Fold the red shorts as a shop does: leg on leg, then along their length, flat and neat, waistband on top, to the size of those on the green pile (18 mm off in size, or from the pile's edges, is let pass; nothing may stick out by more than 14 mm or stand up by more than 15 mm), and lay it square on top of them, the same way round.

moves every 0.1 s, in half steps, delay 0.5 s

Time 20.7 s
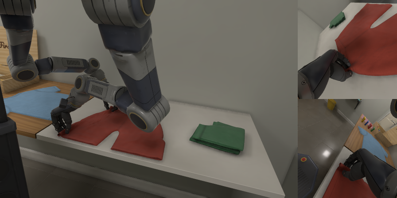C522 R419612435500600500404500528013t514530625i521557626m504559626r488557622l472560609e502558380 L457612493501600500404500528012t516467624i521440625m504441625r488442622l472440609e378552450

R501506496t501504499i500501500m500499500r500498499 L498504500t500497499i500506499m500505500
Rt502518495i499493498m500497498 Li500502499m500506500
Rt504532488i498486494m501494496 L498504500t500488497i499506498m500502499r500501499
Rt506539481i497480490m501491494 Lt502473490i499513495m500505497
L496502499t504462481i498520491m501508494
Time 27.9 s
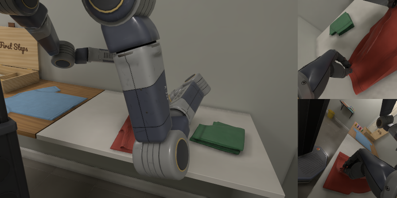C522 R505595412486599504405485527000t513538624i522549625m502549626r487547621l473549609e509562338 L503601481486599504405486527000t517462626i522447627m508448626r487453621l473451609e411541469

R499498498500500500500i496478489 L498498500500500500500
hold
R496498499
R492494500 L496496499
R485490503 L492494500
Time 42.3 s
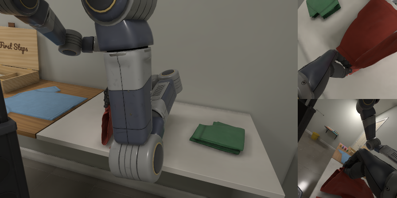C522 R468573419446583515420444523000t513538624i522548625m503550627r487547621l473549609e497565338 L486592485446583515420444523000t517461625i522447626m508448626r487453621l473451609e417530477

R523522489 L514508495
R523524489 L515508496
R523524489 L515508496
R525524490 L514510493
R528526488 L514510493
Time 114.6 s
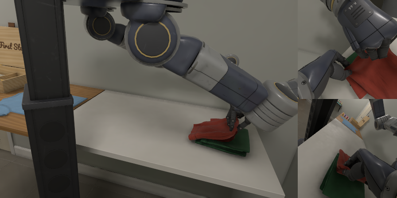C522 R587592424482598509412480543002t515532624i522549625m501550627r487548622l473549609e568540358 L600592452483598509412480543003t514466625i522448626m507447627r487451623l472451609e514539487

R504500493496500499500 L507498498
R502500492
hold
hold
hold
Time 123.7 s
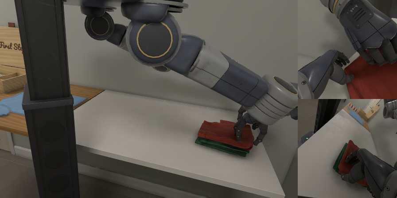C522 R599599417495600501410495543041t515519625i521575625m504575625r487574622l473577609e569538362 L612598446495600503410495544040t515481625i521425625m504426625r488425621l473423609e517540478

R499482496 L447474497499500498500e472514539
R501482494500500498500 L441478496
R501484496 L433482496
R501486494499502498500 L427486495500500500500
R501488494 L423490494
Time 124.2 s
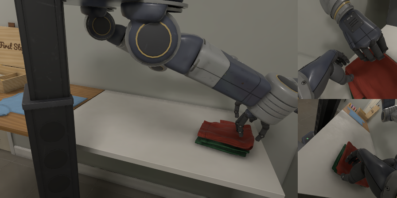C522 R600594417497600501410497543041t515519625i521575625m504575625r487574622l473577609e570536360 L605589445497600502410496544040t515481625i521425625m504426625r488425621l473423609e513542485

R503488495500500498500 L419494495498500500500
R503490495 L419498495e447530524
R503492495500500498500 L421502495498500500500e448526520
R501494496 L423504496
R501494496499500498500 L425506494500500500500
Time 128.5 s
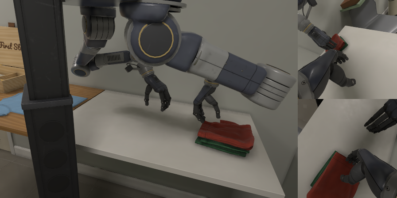C522 R567591441548584477424554537050t515514625i521579625m504579625r487579622l473582609e571533369 L511591464501600499418501558070t515496624i521411625m504411625r488410622l472408608e420559501

R491524502
R494524501
R496522499
R499520498
R499518498
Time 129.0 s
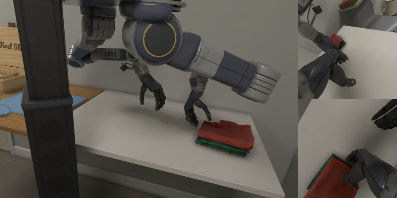C522 R561597445558576472432565534050t515514625i521579625m504579625r487579622l473582609e569533379 L506591466500600499419501559070t515496624i521411625m504411625r488410622l472408608e413549505

R500512498
hold
hold
hold
R499498498
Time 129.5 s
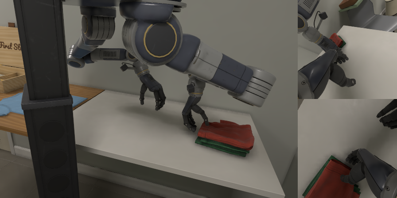C522 R560604445558576472431564534050t515514625i521579625m504579625r487579622l473582609e568536380 L506591466500600499419501559070t515496624i521411625m504411625r488410622l472408608e413549505

hold
R501498496
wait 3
R503502497500498500500
R505504495
R508504494
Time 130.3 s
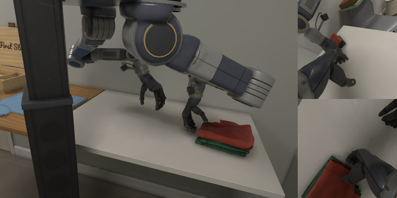C522 R561605445558576472431564534050t515514625i521579625m504579625r487579622l473582609e567537380 L507591466500600499419501559070t515496624i521411625m504411625r488410622l472408608e413549505

R510502494
R510500492
R510500492
R510498492
R510496492
R510494494
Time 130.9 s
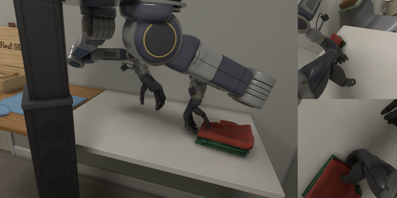C522 R562606444558576472431564533050t515514625i521579625m504579625r487579622l473582609e567537379 L507591466500600499419501559070t515496624i521411625m504411625r488410622l472408608e413549505

R507492496
R505490495
R503488497
R500488498
R499492498
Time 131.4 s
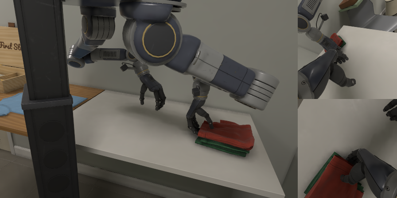C522 R565605443558577472431564533051t515514625i521580625m504580625r487579622l473582609e568537377 L507591466500600499419501559070t515496624i521411625m504411625r488410622l472408608e413549505

R499496498
hold
R499498498
hold
hold
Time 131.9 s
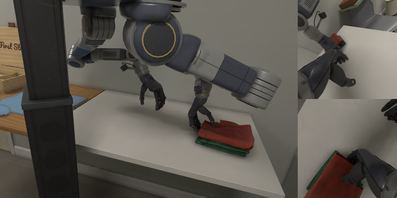C522 R566603442558576472431564533051t515514625i521580625m504580625r487579622l473582609e569536376 L507591466500600499419501559070t515496624i521411625m504411625r488410622l472408608e413549505

Rt500506500i500496500m500496500r500496500l500495500
Rt500507500i500495500m500495500r500495500
Ri500495500m500495500r500495500l500495500
Rt500505500i500495500m500495500r500495500l500495500
Rt500505500i500495500m500495500r500494500l500495500
Rt500505500i500495500m500494500r500494500l500495500
Rt500505500i500495500m500494500r500494500l500495500
Rt500505500i500495500m500494500r500494500l500495500
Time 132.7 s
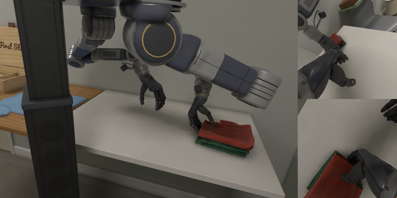C522 R566602442558576472431564533042t515519625i521576625m504576625r487576622l473577609e569536376 L507591466500600499419501559070t515496624i521411625m504411625r488410622l472408608e413549505

Rt500506500i500495500m500494500r500494500l500495500
Rt500505499i500495500m500494499r500494500l500495500
Rt500506499i500495500m500494499r500494500l500495500
Rt500505500i500495500m500494500r500494500l500495500
Ri500495500m500495500r500494500l500495500
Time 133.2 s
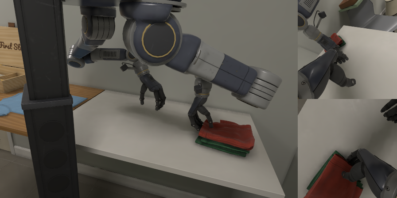C522 R566602442558576472431564533027t515526625i521568625m504569626r487567622l472570609e569536376 L507591466500600499419501559070t515496624i521411625m504411625r488410622l472408608e413549505

Rt500503500i500495500m500494500r500494499l500495500
Rt500505500i500494500m500494499r500494499l500495500
Rt500505500i500494500m500494499r500494500l500495500
Rt500506499i500494499m500494499r500495500l500495500
Rt500507499i500493499m500494500r500495500l500495500
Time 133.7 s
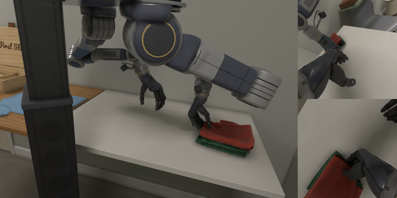C522 R566602442558576472431564533012t515534624i521561626m504561626r487558622l472562609e569536376 L506591466500600499419501559070t515496624i521411625m504411625r488410622l472408608e413549505

Rt500506499i500493498m500494499l501495500
Rt500504499i500492498m500493499
Rt501514496m500496498
Rt503529489i499486495m501493496l500499500
Rt505542480i498479490m501490493
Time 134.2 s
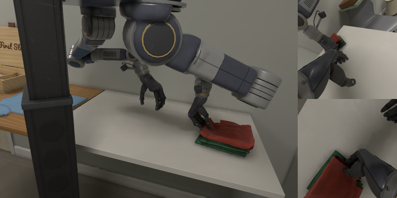C522 R566602442558576472431564533003t515536625i521555626m504554626r487549622l472554609e569536376 L507591466500600499419501559070t515496624i521411625m504411625r488410622l472408608e413549505

Rt505544477i497477489m501488493
Rm501487493
hold
hold
hold
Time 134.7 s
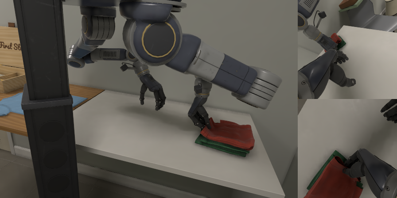C522 R566602442558576472431564533001t515536626i522552626m504552626r487547622l473549609e569536376 L507591466500600499419501559070t515496624i521411625m504411625r488410622l472408608e413549505

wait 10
R499490498500500502500e504490501
R498478500501502502500
R500470500501502502500
R500468498501500504500
R503466497503500505500
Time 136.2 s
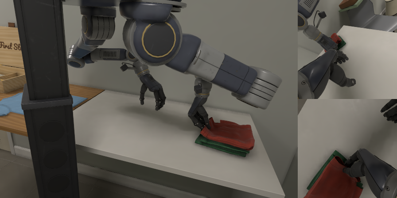C522 R566602442558576472431564533000t515538626i521553626m506553626r487547622l473549609e569536376 L507591466500600499419501559070t515496624i521411625m504411625r488410622l472408608e413549505

R505462497503500505500
R507458498503500505500
R507458496502500507500
R510456494502500507500e508478492
R514454493503500505500
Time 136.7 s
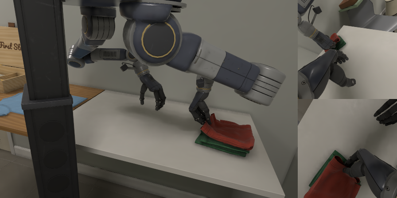C522 R566596442556578473429562534000t515538626i521553626m506553626r487547622l473549609e570533376 L507591466500600499419501559070t515496624i521411625m504411625r488410622l472408608e413549506

R518454492503500505500
R520456493502500507500
R523458489502500507500
R525458490502500507500
R528460488502500507500
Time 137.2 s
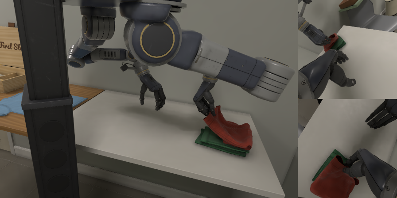C522 R569585442551582475426557536000t515538626i521553626m506553627r487547622l473549609e572529373 L507591466500600499419501559070t515496624i521411625m504411625r488410622l472408608e413550506

R528462488502502507500
R528466486503500505500
R530470487503500505500e504480491
R530472487503500505500
R530476487503500505500
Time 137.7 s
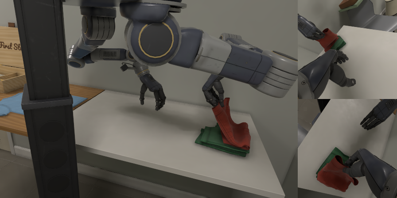C522 R575574440546586477423551537000t515538626i521553626m506553627r487547622l473549609e573525370 L507591466500600499419501559070t515496624i521411625m504411625r488410622l472408608e413550506

R528478488501500504500
R524480487501500504500
R521484489501500502500
R519488490501500502500
R510492492
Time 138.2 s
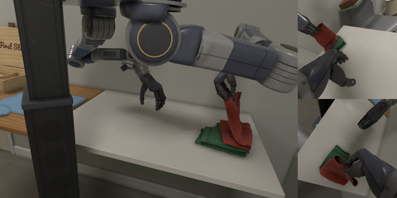C522 R583566437541589480420546539000t515538626i521553626m506553627r487547622l473549609e574520366 L507591466500600499419501559070t515496624i521411625m504411625r488410622l472408608e413549505

hold
hold
hold
hold
hold
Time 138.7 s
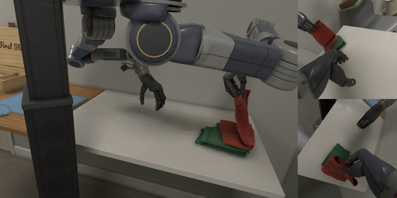C522 R589562434538591481418542539000t515538626i521553626m506553627r487547622l473549609e575518365 L507591466500600499419501559070t515496624i521411625m504411625r488410622l472408608e413549505

R498500500
hold
hold
hold
hold
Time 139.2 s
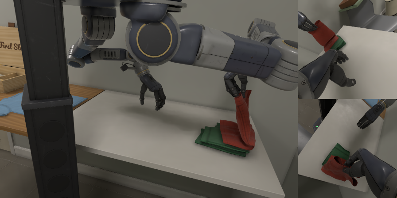C522 R589561434538591481418542539000t515538626i521553626m506553627r487547622l473549609e575518365 L507591466500600499419501559070t515496624i521411625m504411625r488410622l472408608e413549505

hold
R498490500502502500500 L501498502500498498500e499494504
R498482501 L506498508499496496500e498486510
R497476503502502500500 L509498513498496493500e496484509
R497474503500504500500 L511498513498496493500e494488509
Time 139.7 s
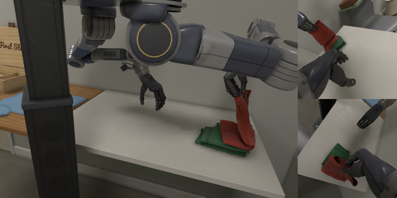C522 R589562434538591481418542539000t515538626i521553626m506553627r487547622l473549609e575518365 L507591466500600499419501559070t515496624i521411625m504411625r488410622l472408608e413549505

R497472505500506502500 L513496515496494491500e495486505
R494470507501504502500 L513496515496494491500e493484504
R494468507502504500500 L514496518496492491500e495486505
R494468509502506500500 L515496516496492491500e497488505
R491468512501506502500 L516496518496492491500e498482510
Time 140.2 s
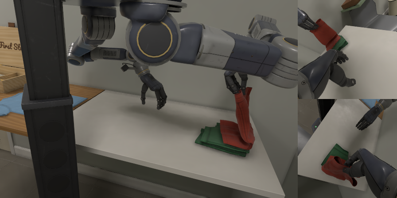C522 R589558435537591481419542541000t515538626i521553626m506553627r487547622l473549609e575517365 L509591468504600498418504557070t515496624i521411625m504411625r488410622l472408608e412547507

R490466514501506502500 L518496521495492488500e497478512
R490468514501506502500 L518498521495492488500e497488505
R488468516502506500500 L518496521495492488500
R488468516502506500500 L518496521495490488500
R488470516501506502500 L518496519495490488500e498498500
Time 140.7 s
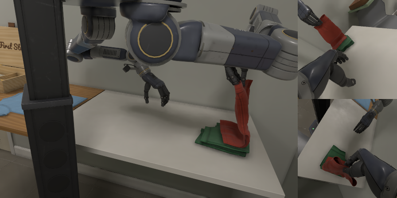C522 R588550438535592480420540545000t515538626i521553626m506553627r487547622l473549609e575513368 L513590473512599495415513551070t515496624i521411625m504411625r488410622l472408608e411543508

R486472517501506502500 L518496519497492489500e503486511
R486476517 L518496521497492489500e503496505
R486478517502504500500 L516496518494492490500
R484480515502506500500 L516496518496492491500
R485484513502506500500 L515496516496492491500
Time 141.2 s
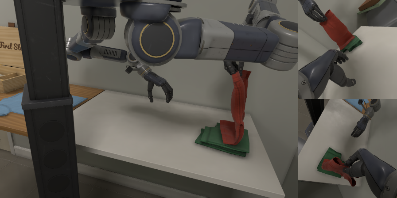C522 R585542442532593480422538550000t515538626i521553626m506554627r487547622l473549609e575509372 L519589479523597491413525542070t515496624i521411625m504411625r488410622l472408608e409541508

R487486511501504502500 L513496515496492491500
R487488509501504502500e498488510 L513496515498494491500
R487490509502504500500 L512498511498496493500
R487492509502504500500 L510498509497496495500
R488492505 L508498508497496495500
